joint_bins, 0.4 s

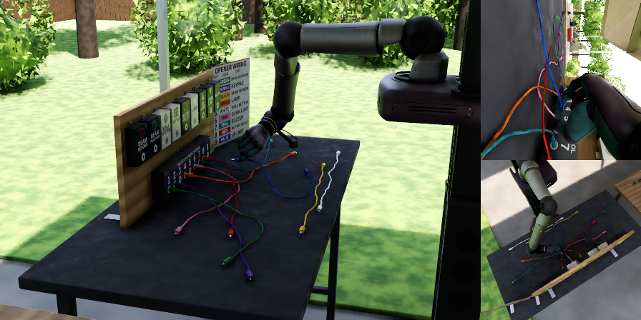R joints 6 93 -40 73 -67 -99 -29, 579 -82 64, 70 33 -63, -29 94 18, 2, tips 18 34 106, 18 57 108, 7 45 62, -10 43 55, -22 42 50. Torso joints 902. Base. Camera 82 1642 645, 26 -92 -31, -96 -27 0

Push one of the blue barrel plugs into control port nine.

155 141 129 82 142 147 163 0 129 134 124 130 122 124 128 128 128 128 128 128 128 128 128 129 128 128 128
